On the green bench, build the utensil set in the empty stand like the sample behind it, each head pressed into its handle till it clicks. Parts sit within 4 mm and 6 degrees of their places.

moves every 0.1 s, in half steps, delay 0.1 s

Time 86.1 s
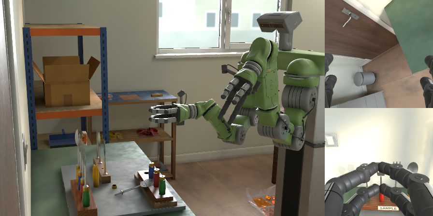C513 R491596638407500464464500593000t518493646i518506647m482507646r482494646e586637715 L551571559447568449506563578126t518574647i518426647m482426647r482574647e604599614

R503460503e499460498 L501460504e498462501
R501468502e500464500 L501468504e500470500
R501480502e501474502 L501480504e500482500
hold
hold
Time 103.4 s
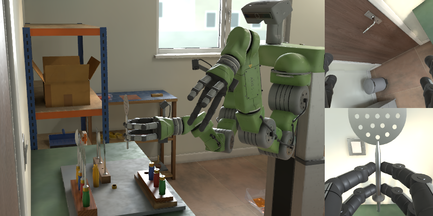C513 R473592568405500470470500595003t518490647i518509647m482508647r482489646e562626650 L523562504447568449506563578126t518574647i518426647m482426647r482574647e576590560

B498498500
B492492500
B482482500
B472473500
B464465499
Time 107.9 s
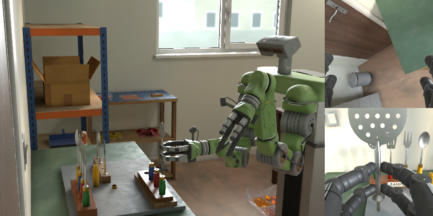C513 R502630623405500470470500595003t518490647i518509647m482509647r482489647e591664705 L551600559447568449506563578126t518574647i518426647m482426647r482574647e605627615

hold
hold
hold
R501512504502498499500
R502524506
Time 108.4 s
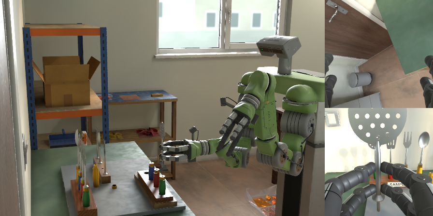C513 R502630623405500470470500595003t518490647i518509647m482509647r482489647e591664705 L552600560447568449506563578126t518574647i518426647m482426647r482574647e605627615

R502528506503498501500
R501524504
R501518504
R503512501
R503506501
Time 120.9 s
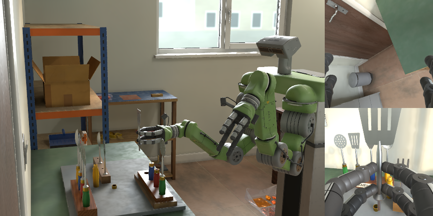C513 R478631674413500450450500587003t518492647i518511647m482510647r482490646e589672739 L552600560447568449506563578126t518574647i518426647m482426647r482574647e605627615

R556510410
R554510410
R553512415
R548512425500500500500
R538512440
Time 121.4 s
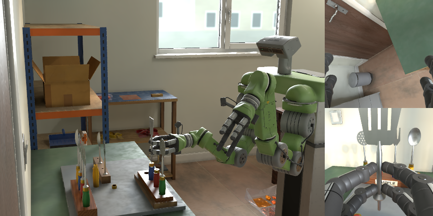C513 R493635648413500451451500587003t518492647i518511647m482510647r482490646e592672730 L552600559447568449506563578126t518574647i518426647m482426647r482574647e605627615

R524510463
R512510484
R505508496
R503504501
hold
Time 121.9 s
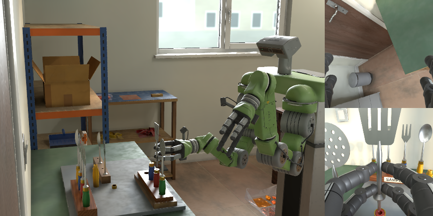C513 R497637642413500450450500587003t518492647i518511647m482510647r482490646e593673727 L552600560447568449506563578126t518574647i518426647m482426647r482574647e605627615

hold
R501498502
hold
R499498504
R499498504500502500500
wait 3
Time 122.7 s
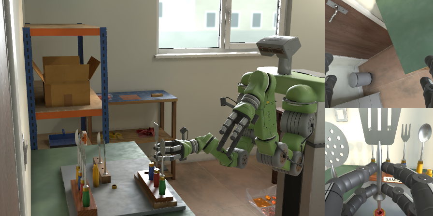C513 R496638642413500451451500587003t518492647i518511647m482510647r482490646e593673727 L552600559447568449506563578126t518574647i518426647m482426647r482574647e605627615

R501502504
R501506504t500508497m500489494
R501510502500502500500
R503510501
R503510501498502501500
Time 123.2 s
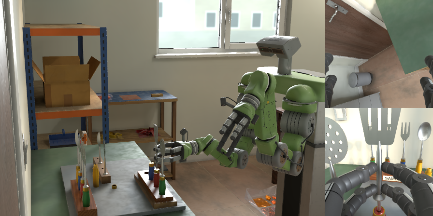C513 R496639642412501452452500588003t518491647i518511647m482510646r482490646e593673727 L552600560447568449506563578126t518574647i518426647m482426647r482574647e605627615

R501510502
R501506502500502500500
hold
hold
R503516501
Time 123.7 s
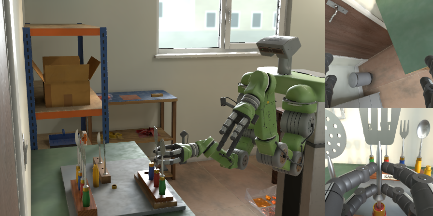C513 R496641642412500453453500588003t518491647i518511647m482510646r482490646e594674727 L552600559447568449506563578126t518574647i518426647m482426647r482574647e605627615

R501534502
R501544502
R501542502
R500546500
R498556501
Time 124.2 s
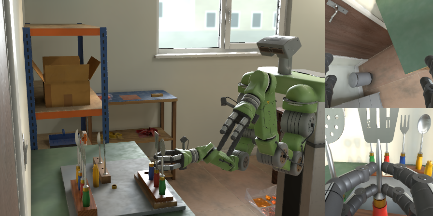C513 R496648642412498453453500588003t519491647i518510647m482510646r482491646e595676729 L552599560447568449506563578126t518574647i518426647m482426647r482574647e605627615

R496554499t500509496i500488495m500490496
hold
hold
hold
R496536501t499505498i500494498m500495498r500505498
R497522503t499500500i500499500m500499500r500501500
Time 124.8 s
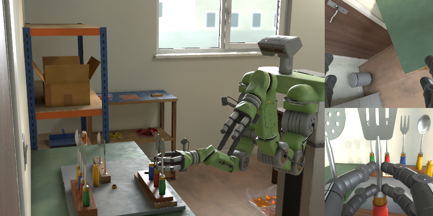C513 R497648642412497453453501588003t519491647i518510647m482510646r482491646e595677729 L553599560447568449506563578126t518574647i518426647m482426647r482574647e605627615

R497508503t500499500i500501500m500501500r500499500
R499496503t500498500i500502500m500502500r500498500
R501494504t500498500i500502500m500502500r500498500
Rt500497500i500503500m500503500r500497500
Rt500491499i500507499m500509500r500491500
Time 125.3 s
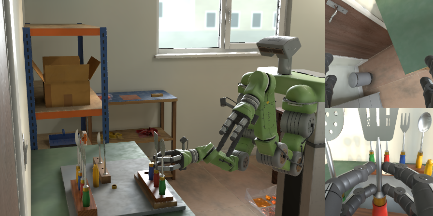C513 R496648642412500453453500588008t519489648i518512647m482512646r482488647e595676729 L551600559447568449506563578126t518574647i518426647m482426647r482574647e605627615

Rt500490499i500509499m500511500r500486499
Rm500508500r500490500
Rm500503500r500496500
hold
R509498508t499500500
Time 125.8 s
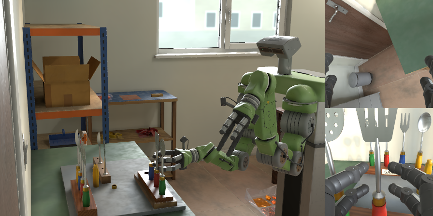C513 R496648642412500453453500588027t519478647i518521646m482522646r482477646e595676729 L552600559447568449506563578126t518574647i518426647m482426647r482574647e605627615

R522494516r500501500
R518490532
R496488556
R471488576500498500500t500502500i500499500r500501500
R454486589498496501500t500505498i500493498m500494498r500506498
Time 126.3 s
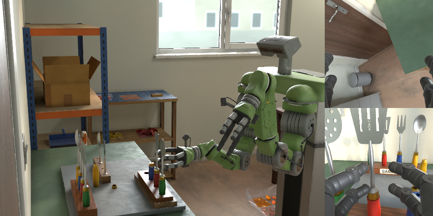C513 R499646648412500453453500588028t518478647i518522646m482522646r482478646e598677733 L552600559447568449506563578126t518574647i518426647m482426647r482574647e605627615

R443490595498496501500t500502500i500498500m500499500r500501500
R435494593501496502500t500503499i500497499m500497499r500503499
R424504580501494502500t500505499i500494499m500494499r500506499
R414518562500494500500t500499501i500502501m500501501r500499501
R407534545t500497501
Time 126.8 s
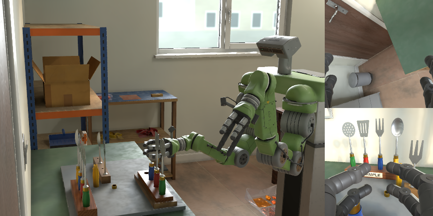C513 R483645671414500449449500586018t518483646i518517645m482518645r482482645e596676742 L552600560447568449506563578126t518574647i518426647m482426647r482574647e605627615

R407546531500498500500
R408556522500496500500
R410560519500496500500
R412558513
R415552501500498500500
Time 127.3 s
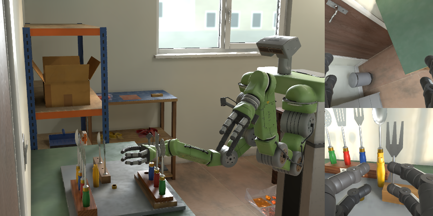C513 R458657680416500446446500584024t518480647i518520647m482520646r482480647e581676741 L552600559447568449506563578126t518574647i518426647m482426647r482574647e605627615

R426540489
R446522481
R469508480
R485502484
R493500492
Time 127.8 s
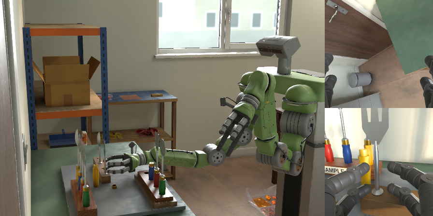C513 R440666678416500445445500584024t518480647i518520647m482520646r482480647e566672737 L551600560447568449506563578126t518574647i518426647m482426647r482574647e605627615

R496500495500498500500
hold
hold
hold
hold
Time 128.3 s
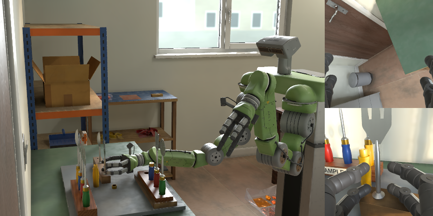C513 R439666676417500444444500583024t518480647i518520647m482520646r482480647e564671736 L552600560447568449506563578126t518574647i518426647m482426647r482574647e605627615

hold
hold
R503498501
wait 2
R502496499
R501496497t500503500i500497500m500498500r500503500
Rt500505500i500495500m500495500r500505500
Rt500505500i500495500
Rt500505500i500495500m500495500r500505500
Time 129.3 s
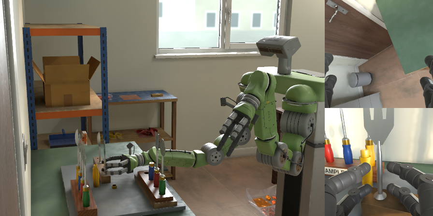C513 R439666675417500444444500583020t518482647i518518647m482519646r482482647e564671736 L552600560447568449506563578126t518574647i518426647m482426647r482574647e605627615

Rt500505500i500495500m500495500r500505500
Rt500505500i500495500m500495500r500505500
Rt500505500i500494500m500495500r500505500
R501498502t500505500i500494500m500495500r500505500
Rt501500500i500499500m500498500r500505500
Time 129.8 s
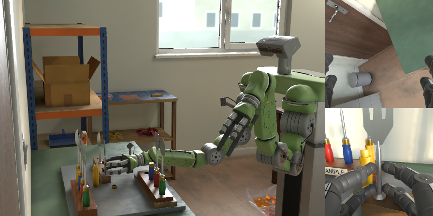C513 R439666676417500444444500583005t518490647i518511647m482511647r482489647e564671736 L552600560447568449506563578126t518574647i518426647m482426647r482574647e605627615

Rt500503498i500494497m500496498r500504498
Rt500507496i500489494m500491495r500509495
Rt500508496i500488494m500489495r500510495
Ri500490496m500490496
Ri500490496r500509496
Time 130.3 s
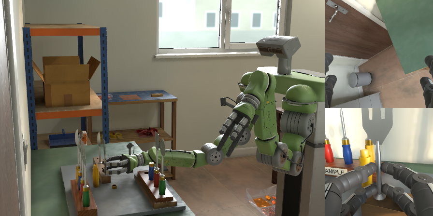C513 R438666676417500444444500583003t518490646i518510646m482510646r482491646e564671736 L552600560447568449506563578126t518574647i518426647m482426647r482574647e605627615

hold
hold
R503472501
R503446501
R503428501
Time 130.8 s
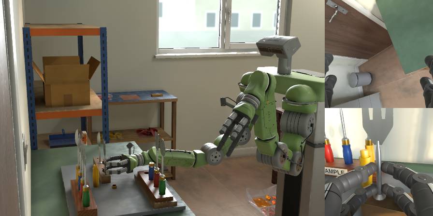C513 R438663675417500444444500583003t518491646i518510647m482510646r482491646e563669736 L551600560447568449506563578126t518574647i518426647m482426647r482574647e605627615

R511432501
R536432495500502500500
R565436488
R586438482500502500500
R597440476e558512497
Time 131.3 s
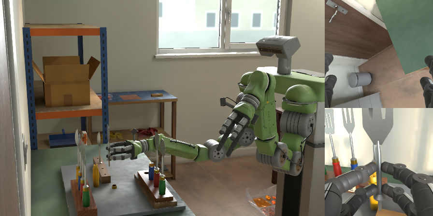C513 R445647674416500445445500584003t518491646i518510647m482510646r482491646e568666736 L551600560447568449506563578126t518574647i518426647m482426647r482574647e605627615

R599444469498502501500
R600452465
R605468466
R608488469500500500500
R602502473
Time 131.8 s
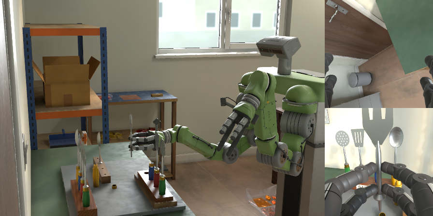C513 R471635666415500447447500585003t518491646i518510647m482510646r482491646e584669735 L552600559447568449506563578126t518574647i518426647m482426647r482574647e605627615

R589508477
R560510486
R533512492
R514512498500500500500
R504508501
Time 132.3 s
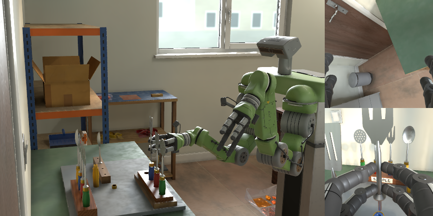C513 R490636661415500447447500585003t518491646i518510647m482510646r482491646e595673738 L552600560447568449506563578126t518574647i518426647m482426647r482574647e605627615

hold
hold
hold
R503500501
R500504500500502500500
R500506500
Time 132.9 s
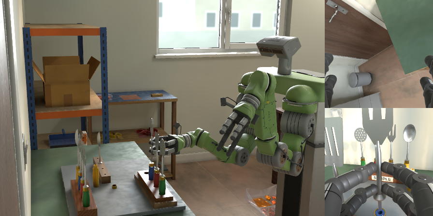C513 R491638660415500447447500585003t518491646i518510647m482510646r482491646e596674738 L552600559447568449506563578126t518574647i518426647m482426647r482574647e605627615

R500506500500502500500
R501506502500502500500
R501508504500504500500
R501508504
R501506502
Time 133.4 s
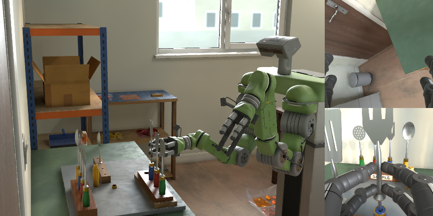C513 R491640660414500449449500586003t518491646i518510647m482510646r482491646e596674738 L552600559447568449506563578126t518574647i518426647m482426647r482574647e605627615

R503504501500502500500
hold
hold
hold
R501516502
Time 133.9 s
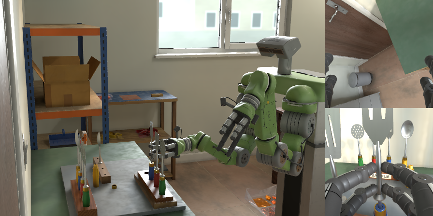C513 R491641660413501450450500587003t518491646i518510647m482510646r482491646e597675738 L552600559447568449506563578126t518574647i518426647m482426647r482574647e605627615

R499534503
R499544503
R500542500
R500546500500500500500
R498556501
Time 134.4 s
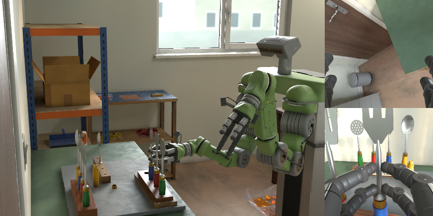C513 R490647660413499450450500587003t519491646i518510647m482510646r482491646e598677739 L552599560447568449506563578126t518574647i518426647m482426647r482574647e605627615

R496554501
hold
hold
R494536502t500505498i500492497m500492497r500507497
R497522503t500502499i500497499m500497499r500502499
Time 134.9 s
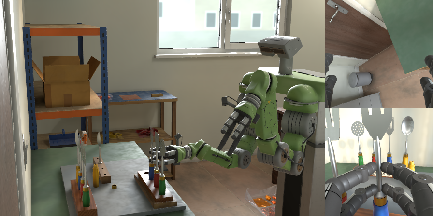C513 R491648660414496450450500587003t519491646i518510647m482510646r482491646e598678740 L553599560447568449506563578126t518574647i518426647m482426647r482574647e605627615

R499508503t500499500i500501500m500501500r500499500
R499496503t500499500i500501500m500502500r500499500
R501494502t500498500i500502500m500502500r500498500
Rt500498500i500502500m500503500r500498500
Rt500494500i500506500m500506500r500494500
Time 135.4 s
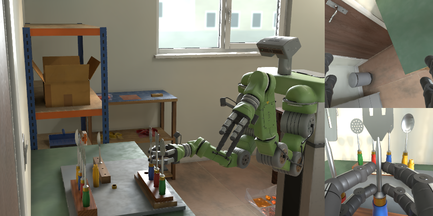C513 R490648660413500450450500587007t519488646i518512647m482513647r482488646e598677739 L551600559447568449506563578126t518574647i518426647m482426647r482574647e605627615

Rt500490500i500510500m500510500r500489500
Rm500508500r500491500
Rt499495500m500505500
hold
R499500504
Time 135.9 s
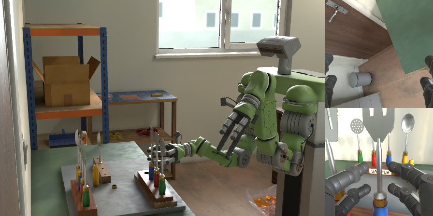C513 R491648660413500450450500587027t519479646i518521647m482522647r482479646e598677739 L552600559447568449506563578126t518574647i518426647m482426647r482574647e605627615

hold
hold
hold
R516496510t500494500i500505500m500505500r500494500
R525494521t500492500i500507500m500508500r500492500
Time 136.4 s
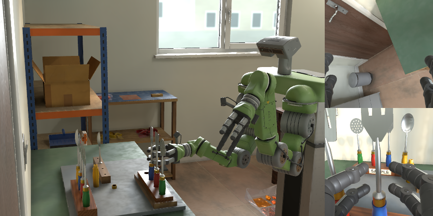C513 R491648661413500450450500587029t518477647i518523647m482523647r482477646e599677740 L552600559447568449506563578126t518574647i518426647m482426647r482574647e605627615

R515494541501500497500m500507500r500493500
R491494559503502495500
R463498570504502492500
R444502570507502487500
R425506548510502484500
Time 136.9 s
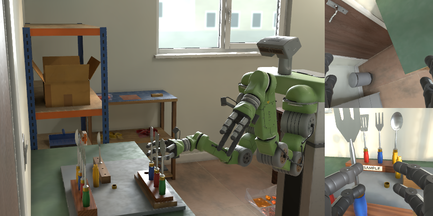C513 R487647675413507451451500587042t518470647i518529647m482530647r482470646e600675744 L552600560447568449506563578126t518574647i518426647m482426647r482574647e605627615

R414508518511502482500
R405510492512504477500
R404512475513504475500
R403510465515504472500
R403508463516504470500
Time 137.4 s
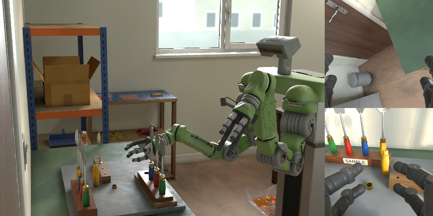C513 R464651674415527454453500588042t518470647i518529647m482530647r482470646e582667737 L552600559447568449506563578126t518574647i518426647m482426647r482574647e605627615

R403504463516506470500
R405504462515506472500
R410504465513504475500
R417504467510502478500
R434504474508502485500
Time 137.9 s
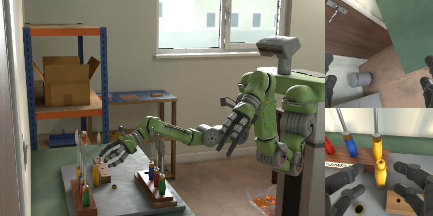C513 R436654664425554463456500590042t518470647i518529647m482530647r482470646e551637721 L552600559447568449506563578126t518574647i518426647m482426647r482574647e605627615

R450506482505502490500
R471512488
R488518495
R497520499
R500512500
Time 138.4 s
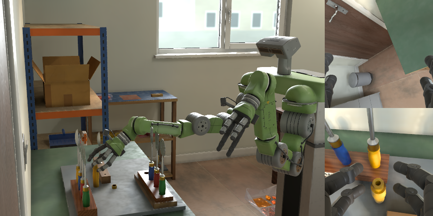C513 R428658661427559465456500590042t518470647i518529647m482530647r482470646e543627718 L552600559447568449506563578126t518574647i518426647m482426647r482574647e605627615

R500508500
hold
hold
R503498503
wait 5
R505498503
hold
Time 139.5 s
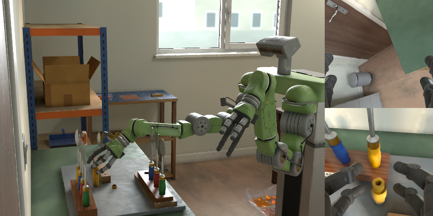C513 R428659660427559465457500590042t518470647i518529647m482530647r482470646e543627717 L552600559447568449506563578126t518574647i518426647m482426647r482574647e605627615

hold
R501498504t500501500i500498500m500499500r500501500
Rt500507500i500494500m500493500r500506500
Rt500512500i500488500m500488500r500512500
Rt500512500i500488500m500488500r500512500
Rt500505500i500494500m500494500r500505500
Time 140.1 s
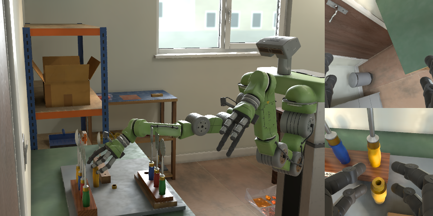C513 R428660660427559465457500590027t518479647i518522647m482522647r482477647e543627717 L552600559447568449506563578126t518574647i518426647m482426647r482574647e605627615

Rt500504500i500496500m500495500r500505500
Rt500503499i500495498m500495498r500504498
Rt500506498i500490496m500490496r500510497
Rt500507497i500488495m500487495r500512495
R503494503r500512496
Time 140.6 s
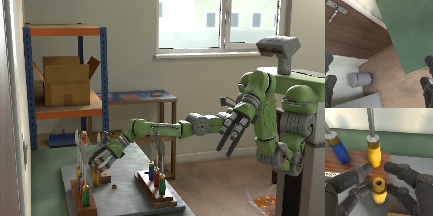C513 R428660660427559465457500590011t518486646i518513646m482517646r482482646e543627717 L552600559447568449506563578126t518574647i518426647m482426647r482574647e605627615

R512472505
R524450509500498500500t500494503i500509504m500499501r500502501
R551442518500494500500r500503501
R580448528500492500500m500498500
R597464537500492500500e562558531
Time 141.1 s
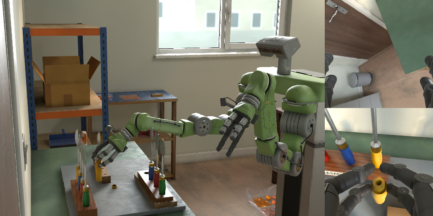C513 R435650662428558463454500589012t518485646i518513646m482518648r482482648e550632721 L552600559447568449506563578126t518574647i518426647m482426647r482574647e605627615

R601480542499492498500m500496499r500504499e563562535 Le496502501
R603494542501490497500m500495499r500505499
R604500539501490497500r500505498
R605502535499492498500r500505498
R604502531499494498500m500494498r500506498
